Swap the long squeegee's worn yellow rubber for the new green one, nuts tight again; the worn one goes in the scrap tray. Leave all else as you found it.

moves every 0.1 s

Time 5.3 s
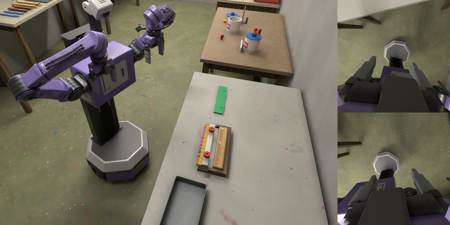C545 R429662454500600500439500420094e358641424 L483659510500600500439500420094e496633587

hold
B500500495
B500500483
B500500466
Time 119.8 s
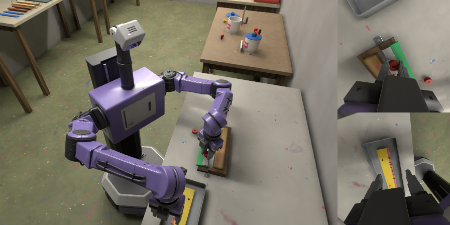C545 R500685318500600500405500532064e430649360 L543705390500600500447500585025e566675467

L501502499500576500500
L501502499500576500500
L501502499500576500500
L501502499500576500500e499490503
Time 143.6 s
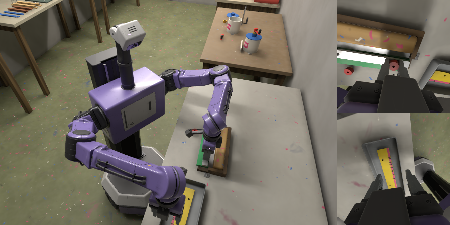C545 R500685318500600500405500532064e430649360 L543706391500600500464500407025e563659472

L500500500500530500500
hold
hold
hold
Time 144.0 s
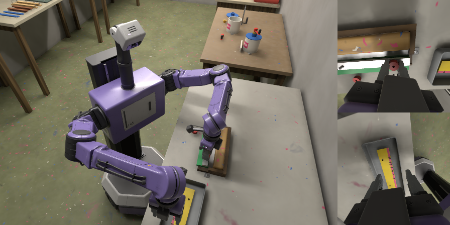C545 R500685318500600500405500532064e430649360 L543706391500600500449500414025e563658472

hold
L500500500500500500511
hold
hold
hold
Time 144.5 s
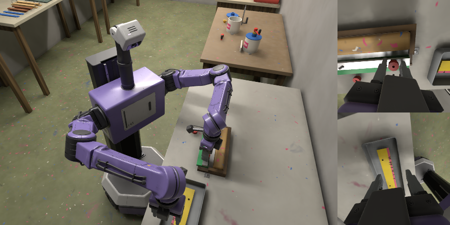C545 R500685318500600500405500532064e430649360 L543706390500600500449500414036e563658472

L500500500500488500500
L500500500500466500500
L500500500500445500500
L500500500500432500500
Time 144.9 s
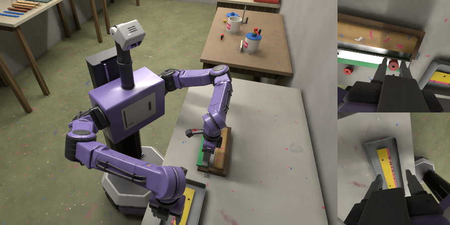C545 R500685318500600500405500532064e430649360 L543706390500600500483500401036e563659472

L500500500500428500500
L500500500500427500500e503509498
L500499500500427500500
L500499500500426500500
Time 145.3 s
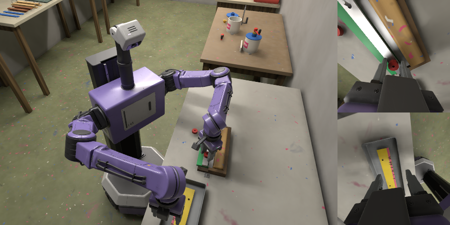C545 R500685318500600500405500532064e430648360 L543706390500600500559500420036e564661471

L500500500500426500500
L500500500500426500500
L500500500500427500500
L500500501500427500500
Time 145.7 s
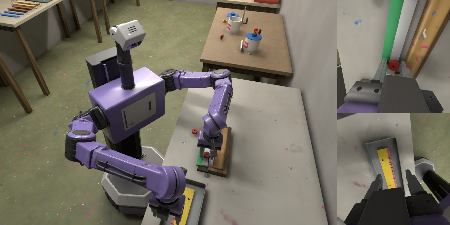C545 R500685318500600500405500532064e430648360 L543706390500600500599500488036e564663470

L501500501500426500500e503511498
L500500501500426500500
L500500500500426499500
L500500500500427499500
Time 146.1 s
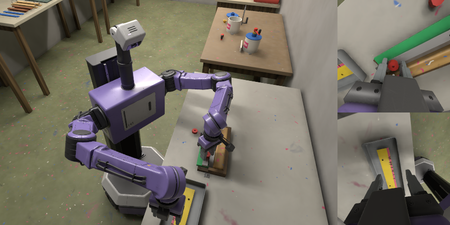C545 R500685318500600500405500532064e430649360 L543706391500600500577500564036e565667470

L500500500500427500500
L500500500500426500500
L500500500500426500500e502514497
L500500500500426500500
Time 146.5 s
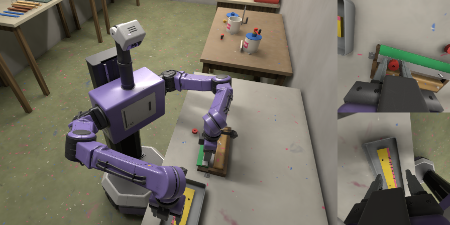C545 R500685318500600500405500532064e430649360 L543706391500600500506500600036e566670469

L499500500500427500500
L500500500500427500500
L500500500500427500500
L500500500500426500500
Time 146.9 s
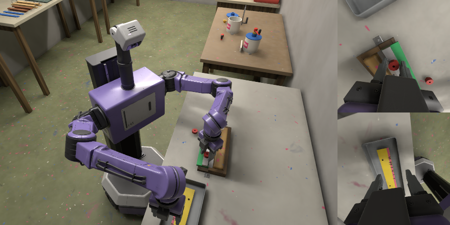C545 R500685318500600500405500532064e430649360 L543706390500600500432500573036e566674468

L500500500500438500500
L500500500500460500500
hold
hold
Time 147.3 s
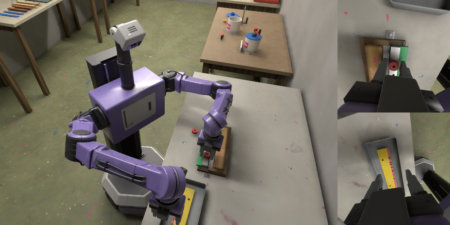C545 R500685318500600500405500532064e430649360 L543706390500600500407500536036e566677467

hold
hold
L499500500500500500464
hold
hold
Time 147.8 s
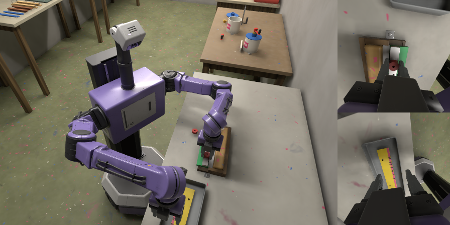C545 R500685318500600500405500532064e430649360 L543706390500600500407500536026e566677467

hold
L500500500500504500500
L500500500500522500500
L500500500500544500500
L501500500500561500500
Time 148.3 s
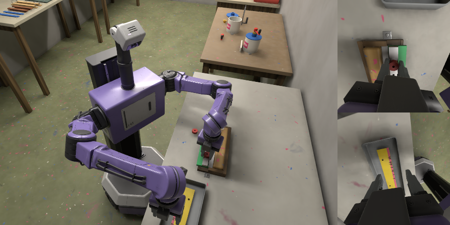C545 R500685318500600500405500532064e430649360 L543706390500600500415500552026e566676467

L501500500500569500500
L501500500500572500500e499489502
L501500500500573500500
L501500500500573500500
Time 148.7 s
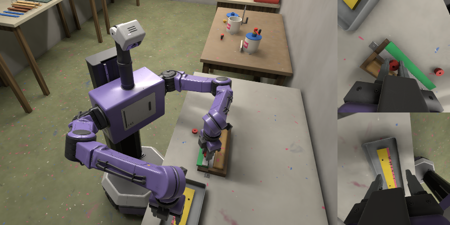C545 R500685318500600500405500532064e430649360 L543706390500600500466500594026e566672468

L500500499500572500500
L500500499500572500500
L500500499500572500500
L500500499500573500500
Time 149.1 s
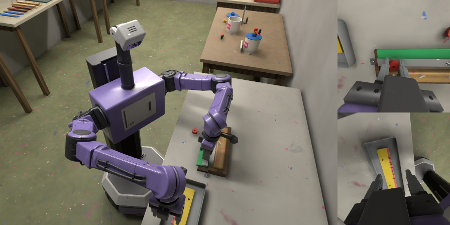C545 R500685318500600500405500532064e430649360 L543706390500600500553500585026e565668469

L500500499500573500500
L500500499500573500500
L500500499500572500500
L500500499500572500500e499494503
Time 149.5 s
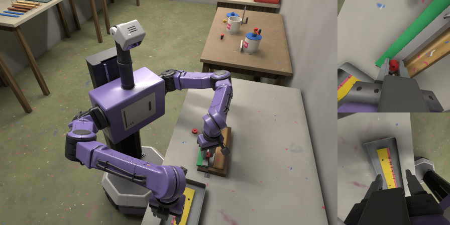C545 R500685318500600500405500532064e430649360 L543706391500600501598500521026e565664470

L500500499500573500500
L500500499500573500500
L500500499500573500500
L499500500500573501500
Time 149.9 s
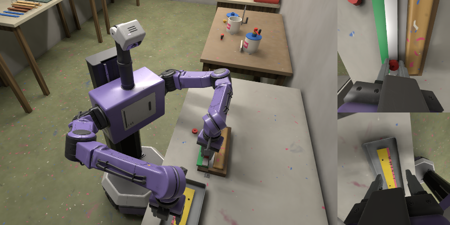C545 R500685318500600500405500532064e430649360 L543706390500600501583500445025e564662471

L500500500500569501500
L500500500500551501500
hold
L500500500500513500500
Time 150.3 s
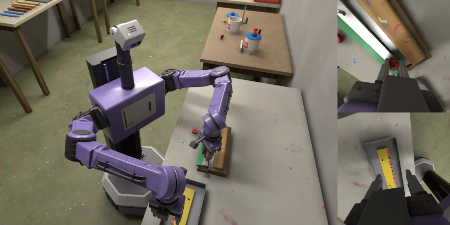C545 R500685318500600500405500532064e430649360 L543706390500600501537501407025e563660471

hold
hold
hold
L500500500500502500515
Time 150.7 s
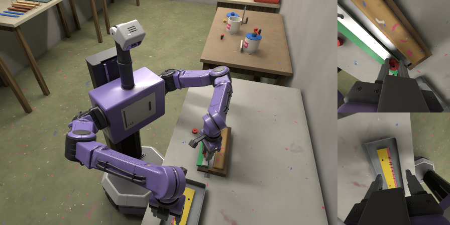C545 R500685318500600500405500532064e430649360 L543706390500600501534501406025e563660471

hold
hold
hold
L500493501500495500500
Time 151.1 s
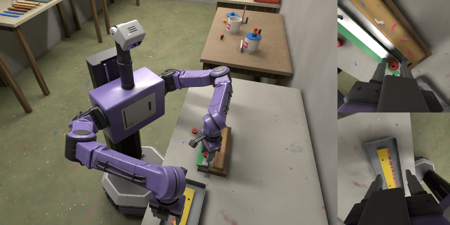C545 R500685318500600500405500532064e430649360 L543706390500600501533501406040e563660471

L500482502500486500500
L498476510500471500500
L495478522500454500500
L493486534500442500500e512503526
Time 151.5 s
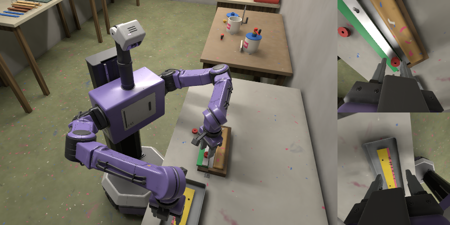C545 R500685318500600500405500532064e430649360 L542700393500600500555501417040e563658473

L492492542500435500500e516509531
L492497544500433500500
L491499545500432500500
L491500545501432500500
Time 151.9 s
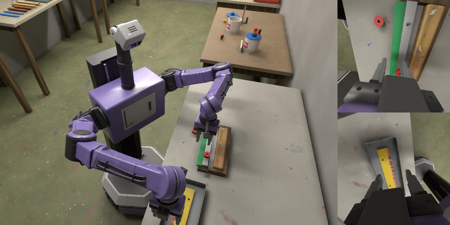C545 R500685318500600500405500532064e430648360 L540699406500600499597500474040e568661483

L491500545501431500500
L491500545501431500500
L491501545501432500500
L491505543501432500500e508518529
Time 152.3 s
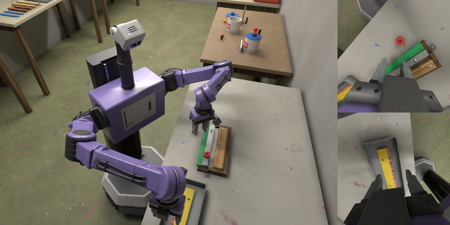C545 R500685318500600500405500532064e430648360 L536698420500600499588500548040e571664494

L492513540501432501500
L494522531501434501500
L496529519501438500500
L498527509501451500500
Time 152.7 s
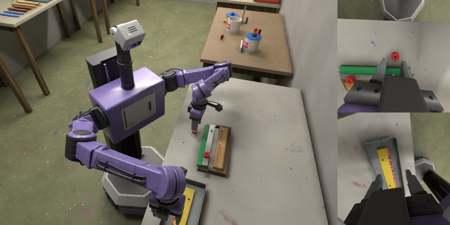C545 R500685318500600500405500532064e430649360 L534704431500600500533500594040e573672502

L499518503501469500500
hold
hold
hold
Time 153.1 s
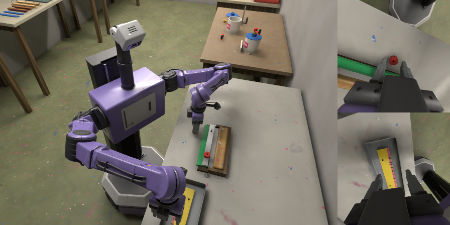C545 R500685318500600500405500532064e430649360 L534708432500600500507500600040e574674503

hold
L499509500
L499516500
L499520500
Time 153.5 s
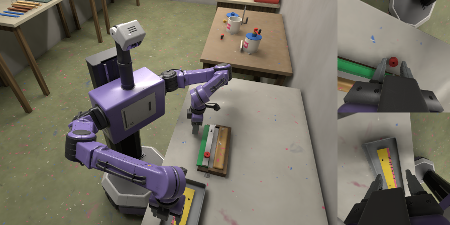C545 R500685318500600500405500532064e430649360 L534711432500600501507499600040e574675503

L500518500
hold
L500506500
hold
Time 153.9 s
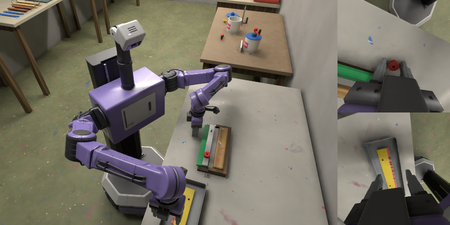C545 R500685318500600500405500532064e430649360 L534715432500600501507499600040e574677503

hold
hold
L500500500499500500460
hold
hold
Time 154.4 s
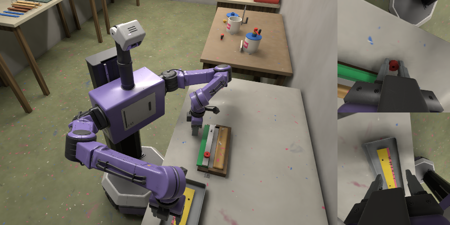C545 R500685318500600500405500532064e430649360 L534715432500600500507500600027e574677503

hold
L500498500500498500500
L500490500500490500500
L500479500500479500500
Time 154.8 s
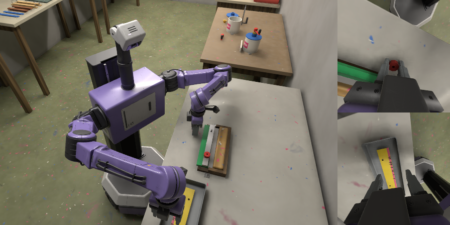C545 R500685318500600500405500532064e430649360 L534715432500600500504500600027e574677503

L500470500500465500500
L501466500500453500500
L508467498500446500500e498492492
L515471496500442500500
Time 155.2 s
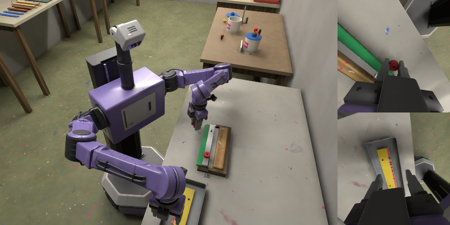C545 R500685318500600500405500532064e430649360 L535703431500600499453501588027e574674502

L524480493500441500500
L531488491500441500500
L535495490500441500500
L536499490500442500500
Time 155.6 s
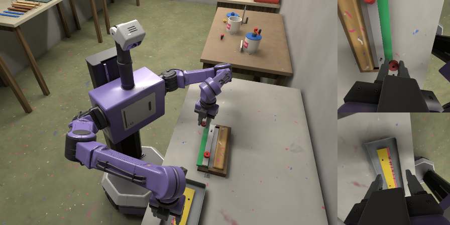C545 R500685318500600500405500532064e430649360 L545699429500600500409500541027e574674502

L532504491500445500500
L527507493500451500500
L518507495500466500500
L510504498500481500500
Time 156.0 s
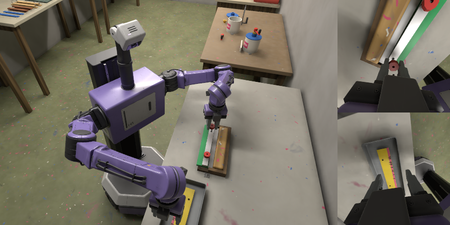C545 R500685318500600500405500532064e430649360 L553701427500600500400500492027e574676502

hold
L500500500
hold
hold
L499501500
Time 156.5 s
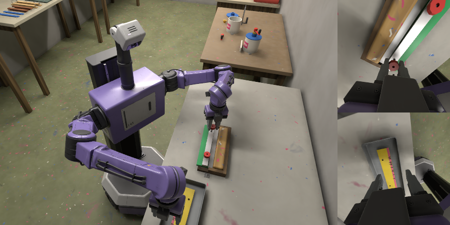C545 R500685318500600500405500532064e430649360 L553701427500600500401500488027e574677502

L499502499
L499504499
L499505499
L500506500
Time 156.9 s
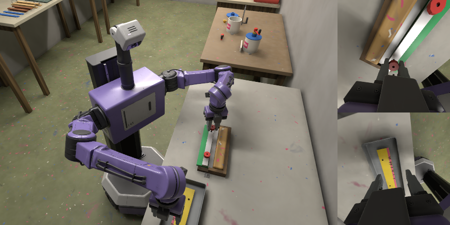C545 R500685318500600500405500532064e430649360 L553703426500600500401500489027e574677502

L500506500
L500505500
hold
hold
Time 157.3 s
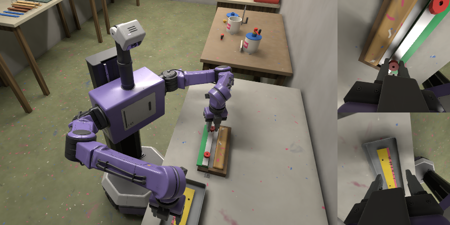C545 R500685318500600500405500532064e430649360 L553704426500600500401500489027e574678502

hold
L500502500
L500505500500504500500
L500505500500523500500
L500504500500546500500
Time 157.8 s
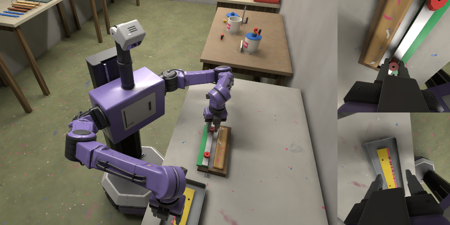C545 R500685318500600500405500532064e430649360 L553705426500600500400500500027e574679503

L500501500500564499500
L500501500500573499500
L500501500500575499500e499493504
L500501500500576499500
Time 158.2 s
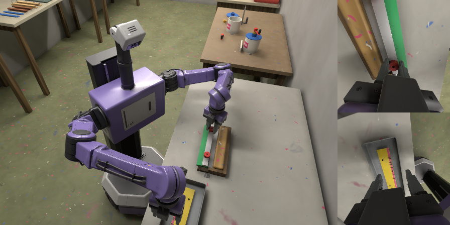C545 R500685318500600500405500532064e430649360 L553705427500600500429500571027e574675504

L500501500500576499500
L500501500500576499500
L500501499500576500500
L500501499500576500500
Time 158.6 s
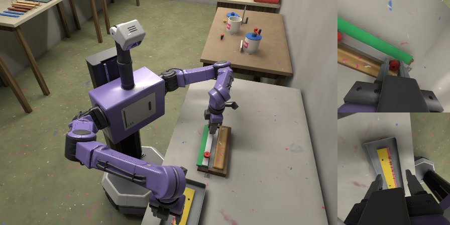C545 R500685318500600500405500532064e430648360 L553705427500600500505500600027e573672505

L500501499500576500500
L500501499499576500500
L500501499499575500500e498494503
L500501499500575500500
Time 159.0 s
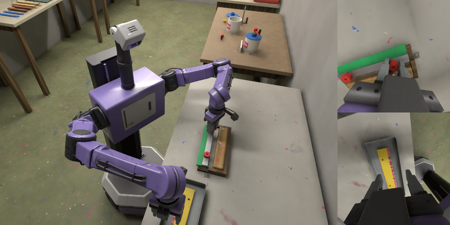C545 R500685318500600500405500532064e430649360 L553705427500600500577500563027e572669506

L500501499500576500500
L500501499500576500500
L500501499500576500500
L500501499500576500500e499497502
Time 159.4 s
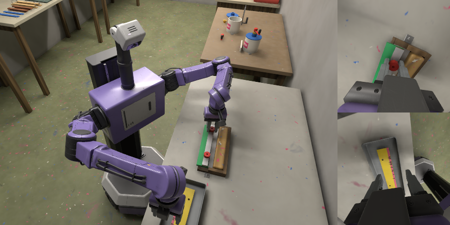C545 R500685318500600500405500532064e430649360 L553705427500600500599500485027e572667507

L500501499500576500500
L500501499500576500500
L499501499500576500500
L499501499500576500500
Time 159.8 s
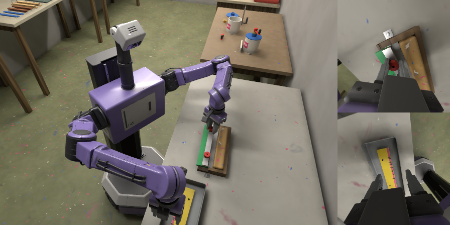C545 R500685318500600500405500532064e430649360 L553705427500600500555500416027e571665507

L499501499500576500500
L499501499500576500500
L499501499500576500500e499497500
L499501499500572500500
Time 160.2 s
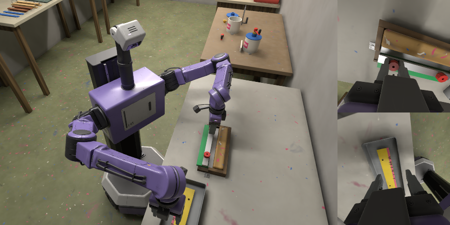C545 R500685318500600500405500532064e430649360 L553705427500600500474500403027e570663508

L499501499500553500500
hold
hold
L499501499500503500500
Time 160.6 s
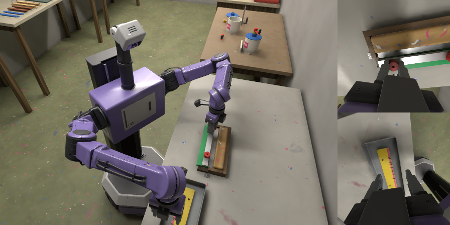C545 R500685318500600500405500532064e430649360 L553705427500600500442500418027e570663508

hold
hold
L499501499500500500510
hold
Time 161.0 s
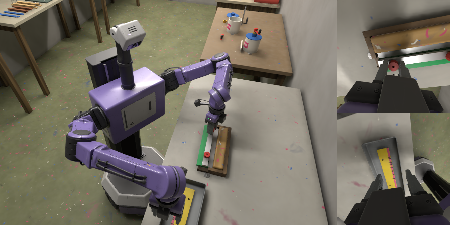C545 R500685318500600500405500532064e430649360 L553706426500600500441500419037e570663508

hold
L500500500
L500500501500487500500
L500500501500465500500
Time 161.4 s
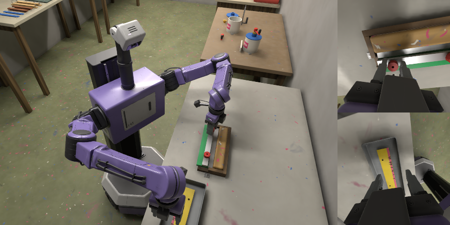C545 R500685318500600500405500532064e430649360 L553706426500600500446500416037e570663508

L500500501500443500500
L500499500500430500500
L500499500500426500500
L500499500500425500500e503508498
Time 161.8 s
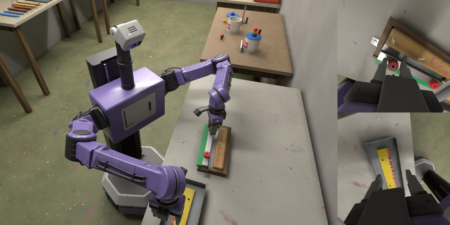C545 R500685318500600500405500532064e430649360 L553706426500600500517500401037e571664507

L500500500500425500500
L500500500500424500500
L500500500499424500500
L500500501500424500500
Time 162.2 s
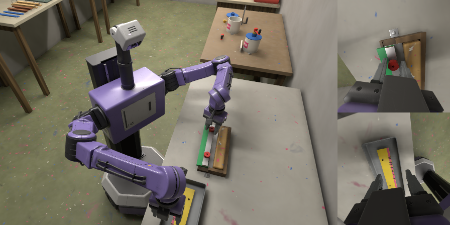C545 R500685318500600500405500532064e430649360 L553706426500600500585500447037e571666507

L500499501500424500500
L500499501500424500500
L500500500500424500500e503509498
L500500500500424500500
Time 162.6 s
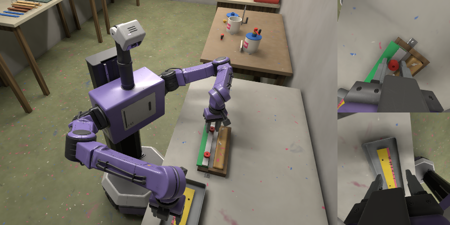C545 R500685318500600500405500532064e430649360 L553705427500600500596500527037e572668507

L500500500500425500500
L500500500500425500500
L500500500500425500500
L500500500500424500500
